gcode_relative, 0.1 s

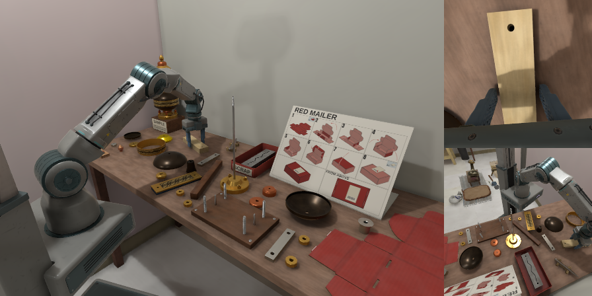R 673 -144 22, -1 0 -100, 76 -65 0, 60. Base. Camera -451 -653 528, 87 29 -40, 31 -95 -3

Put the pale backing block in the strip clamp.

G91 G1 X0.0 Y0.0 Z0.0 A0.0 B0.0 C0.0 S36.6
